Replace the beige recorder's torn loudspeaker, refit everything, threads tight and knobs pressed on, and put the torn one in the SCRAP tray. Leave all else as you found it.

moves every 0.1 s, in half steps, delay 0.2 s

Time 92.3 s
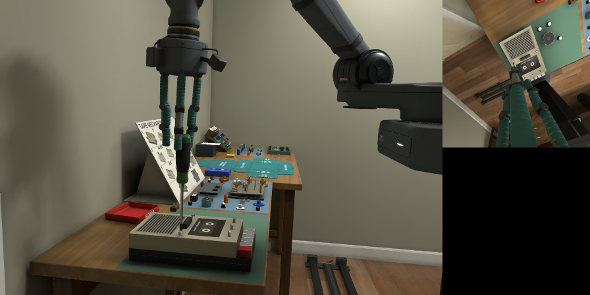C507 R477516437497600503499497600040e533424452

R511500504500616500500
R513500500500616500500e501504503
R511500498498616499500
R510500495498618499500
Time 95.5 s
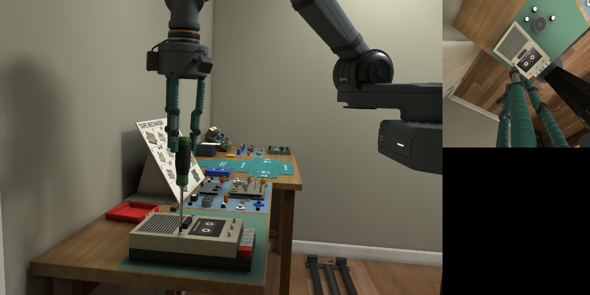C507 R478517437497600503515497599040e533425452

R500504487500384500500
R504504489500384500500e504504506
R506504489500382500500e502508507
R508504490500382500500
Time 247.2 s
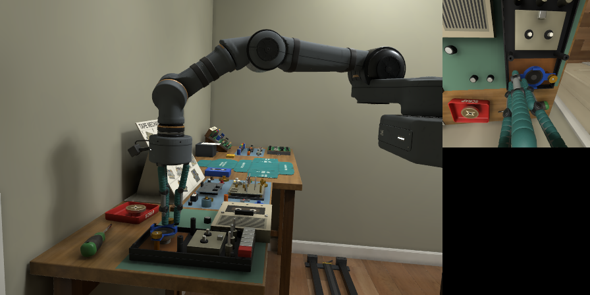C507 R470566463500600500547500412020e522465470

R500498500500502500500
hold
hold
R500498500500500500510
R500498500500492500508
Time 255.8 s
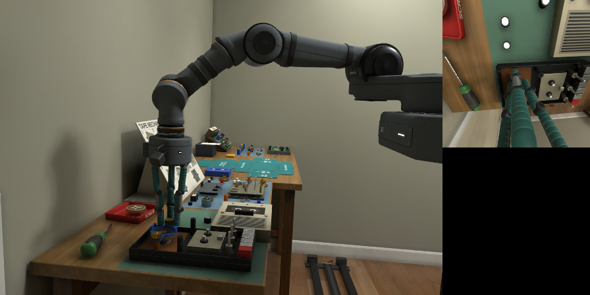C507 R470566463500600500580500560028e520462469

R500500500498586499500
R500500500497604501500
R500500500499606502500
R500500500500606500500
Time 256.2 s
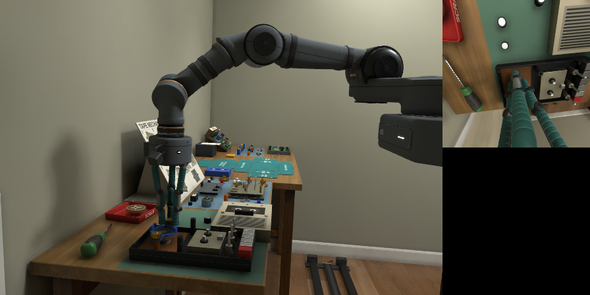C507 R470566463501600500592500539021e520463469

R500500500498606499500e501512503
R500500500498608499500
R500498500500608500500
R500500500500608500500
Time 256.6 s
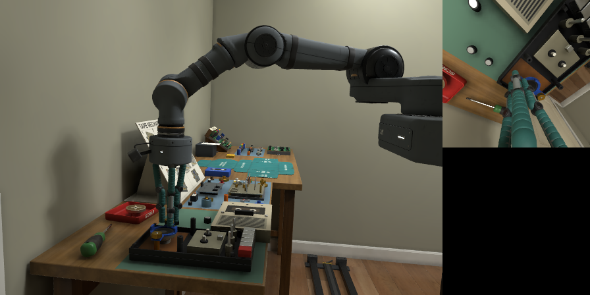C507 R470566463500600500592500462021e521464470

R500500500500600500500
R500500500498562499500e505508504
R500500500500522500500
hold
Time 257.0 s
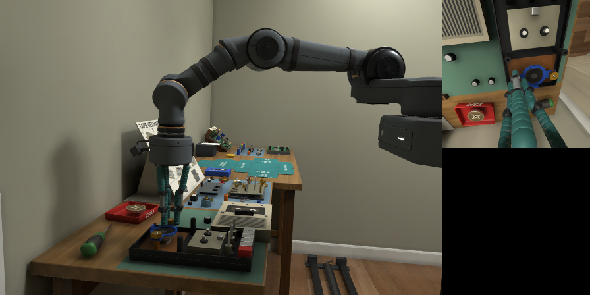C507 R470566463500600500539500408021e521465470

R500500500500502500500
R500500500500502500512
hold
hold
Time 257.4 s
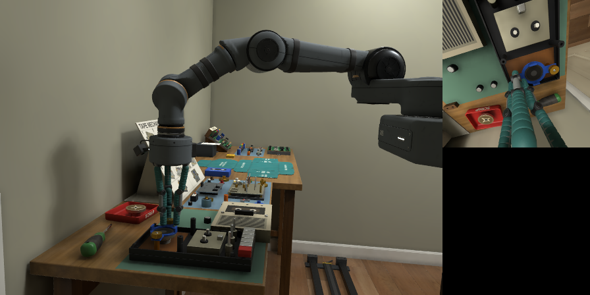C507 R470566463500600500530500405020e522466470

hold
hold
hold
R500480500500498500500
R503462503500490500513
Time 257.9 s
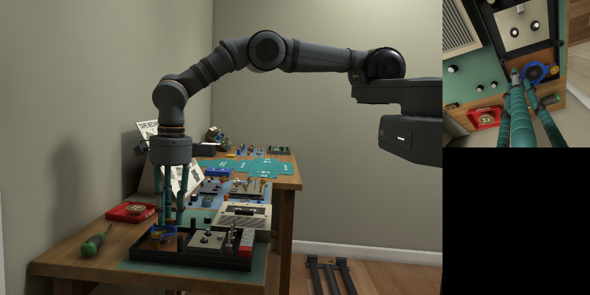C507 R470566463500600500529500404032e522466470

R514464509500460500500
R525476518500430500500
R530488522500414500500
R532496522501408498500
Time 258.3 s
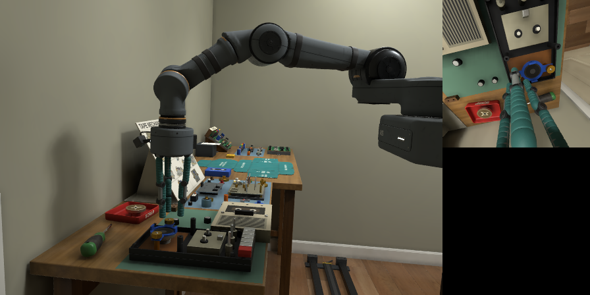C507 R471560464500600500542500409038e524461471

R532502522501406498500e522484516
R532502522500406500500e525486518
R534502523500406500500e524484517
R532500522503406499500e523484513
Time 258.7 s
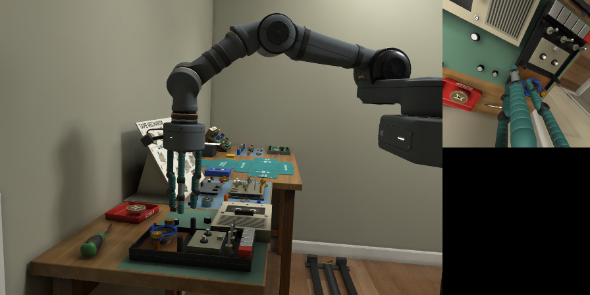C507 R478559469500600500590500456045e529455474

R530500522503406499500
R532502522501406498500
R532502522500406500500
R532502522500406500500
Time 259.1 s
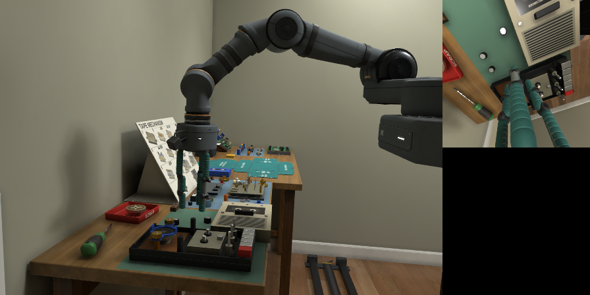C507 R485559474500600500596500527045e534452477

R532500522501406498500
R532500522501406498500
R532502524501408498500e522490516
R532502522501408498500
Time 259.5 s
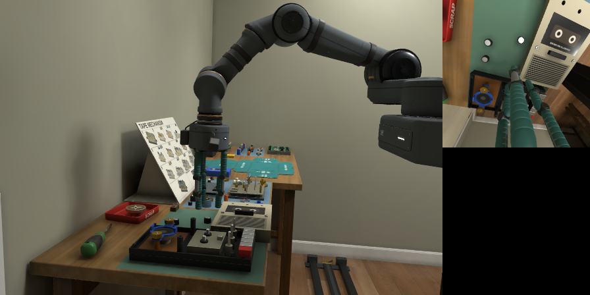C507 R492559479500600500555500584045e538448481

R532500522500406500500
R532500522500406500500
R532502522503406499500
R532502522503406499500
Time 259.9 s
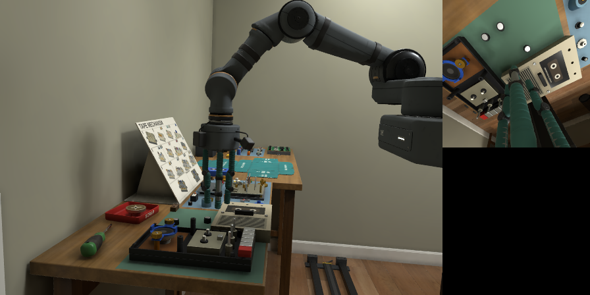C507 R499559484500600500487500599045e542445484

R532502522501406498500e518492515
R532500524501406498500e520494516
R532500522500406500500
R532502522500406500500
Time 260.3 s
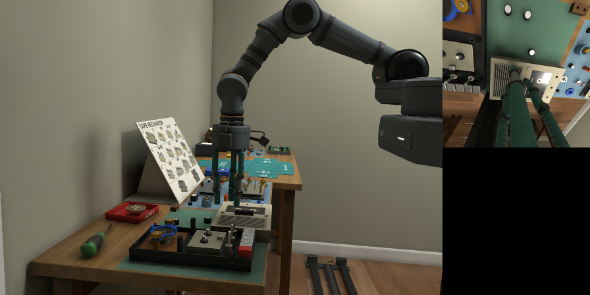C507 R507560489500600500425500566045e546442487

R532502522503408499500
R528500521503414499500
R522500516500434500500
R516502510500456500500
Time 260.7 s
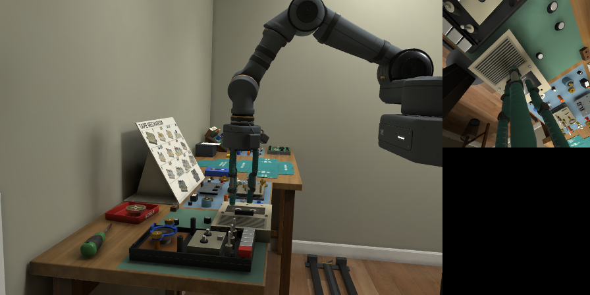C507 R514560494500600500400500501045e550439490

R509500505501478498500
R502500501501494498500
hold
R500500500500500500500
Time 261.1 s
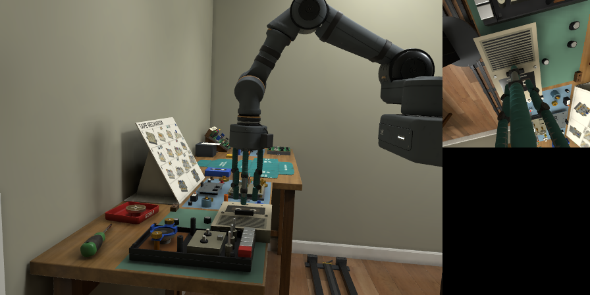C507 R518560496500600500406500465045e551438492

hold
R500500500
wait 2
R500516500e500516500
R503530499
R503536499
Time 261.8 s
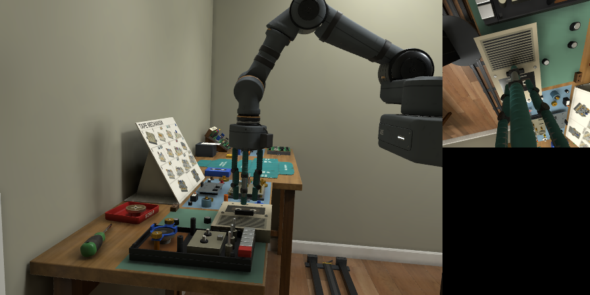C507 R518560496500600500407500464045e551438492

R500532500
R500520500
R500506500
hold
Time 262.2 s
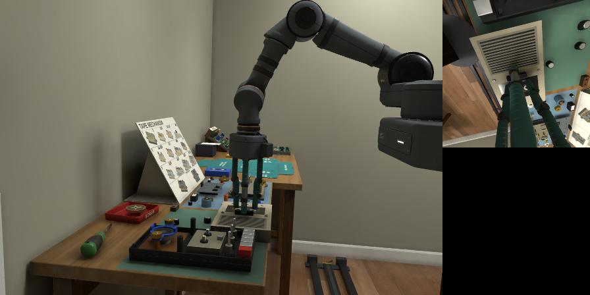C507 R518567496500600500407500464045e549444492

R500500500500500500467
hold
hold
hold
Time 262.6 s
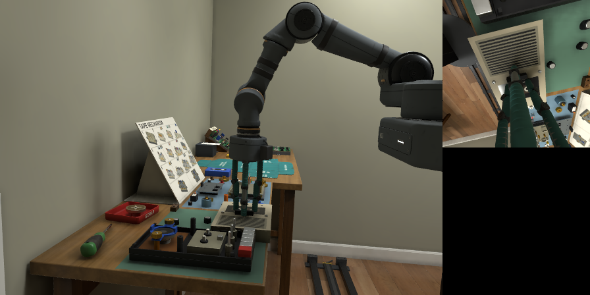C507 R518568496500600500406500465045e549444492

hold
hold
hold
hold
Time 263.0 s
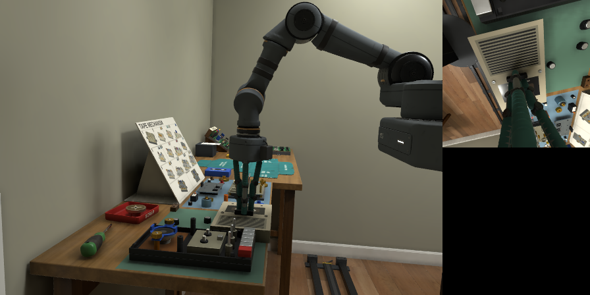C507 R518568496500600500407500465021e549444492

hold
hold
R500482500
R500458500
R497426497500504500500
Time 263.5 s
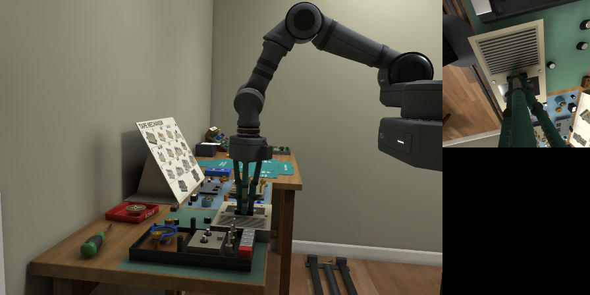C507 R518568496500600500407500465020e549444492

R492406486500514500500
R470418459500540500500
R450446428499566497500
R432470411499582497500e465508449
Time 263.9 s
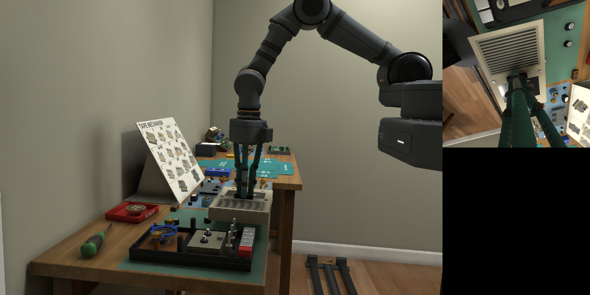C507 R517554495500600500405500469020e554434491

R428484405500588500500
R433488405499590502500
R433490405499590502500
R430490406499590502500
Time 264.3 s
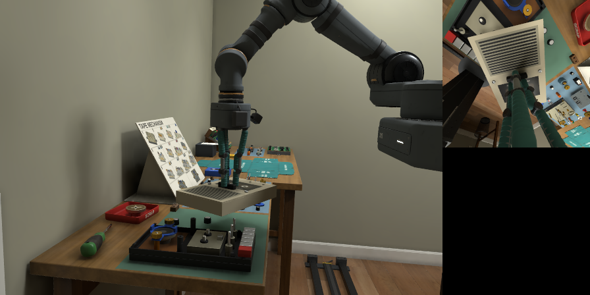C507 R503545477501600500404501527020e548433480

R432498407499588502500
R445526424499572502500
R461556445499552502500e460562464
R480560473499528502500e477552481
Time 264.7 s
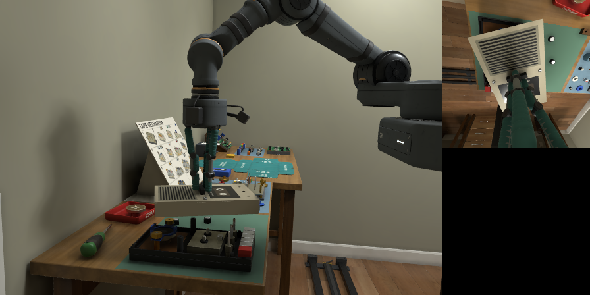C507 R488544457502600500442501582020e536438467

R496548494
R501524503
R501506503
hold
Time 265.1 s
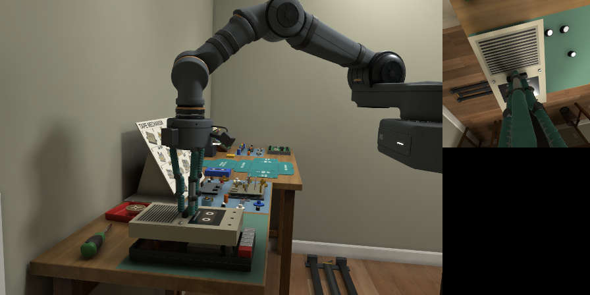C507 R483556449501600501464500593020e529449462

hold
hold
R502498501
hold
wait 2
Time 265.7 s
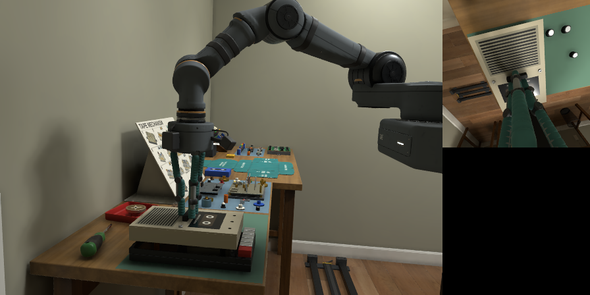C507 R483556449501600500464500593020e529449462

R500504500
R500510500500502500500
R500514500
R500512500
R500506500
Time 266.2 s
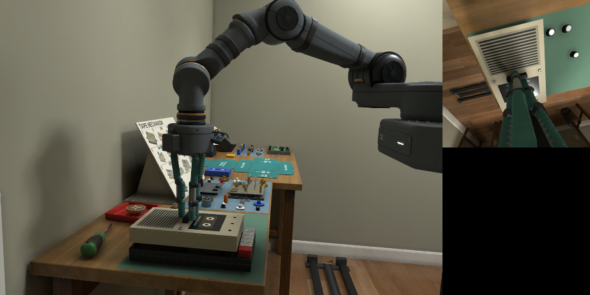C507 R483558450501600500465500594020e529450462

hold
hold
hold
hold
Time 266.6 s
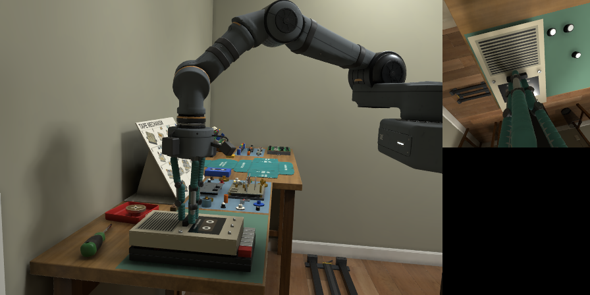C507 R483559450501600500465500594020e529451462

R500496500
R500492500
R500490500
R500492500
hold
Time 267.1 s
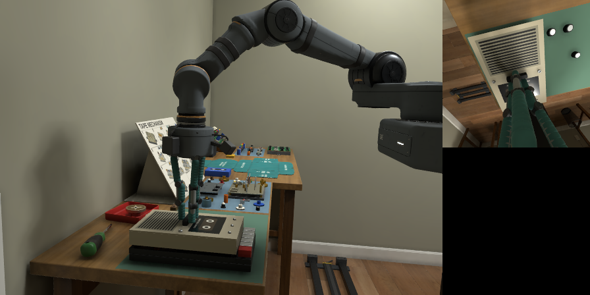C507 R483559450501600500465500594020e529451462

hold
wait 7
R500504500
R500510500500498500500
hold
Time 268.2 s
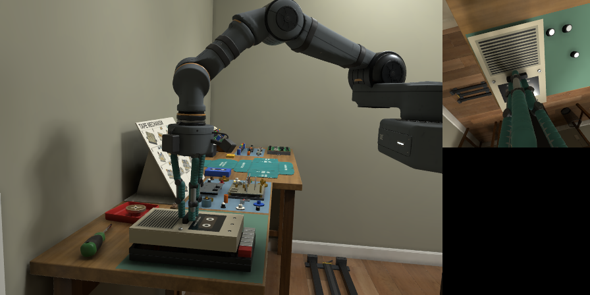C507 R483558450501600500465500594020e529450462

hold
hold
hold
hold
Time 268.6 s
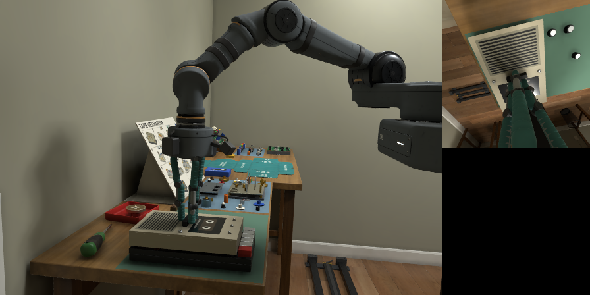C507 R483559450501600500464500593020e528451462

R500496500
R500494500
R501492498
R500492500
R500494500
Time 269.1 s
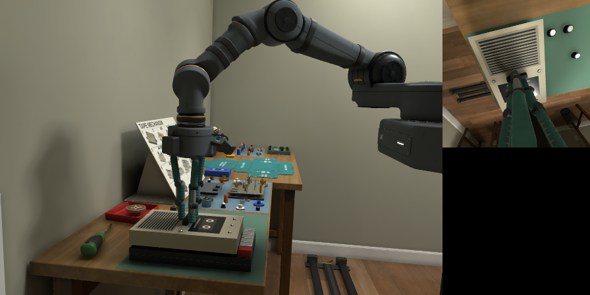C507 R483559450501600500464500593020e529451462

hold
hold
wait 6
R500502500
R498504499
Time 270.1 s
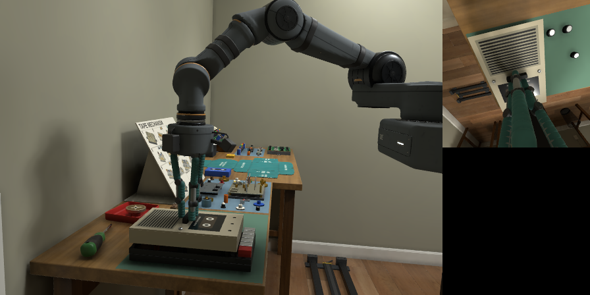C507 R483558449501600500464500593020e529450462

R498506499
R500506500
R500504500499502502500
hold
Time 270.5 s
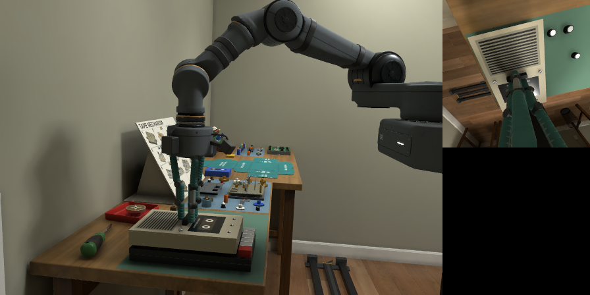C507 R483559449501600500464500593020e528451462

R502498501500500500500
R500498500
hold
hold
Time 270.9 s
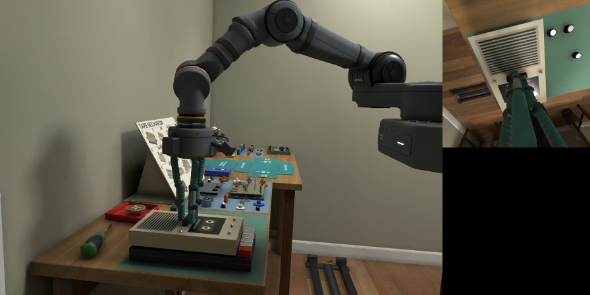C507 R483559449500600500465500593020e529451462

hold
hold
R500496500
R500492500
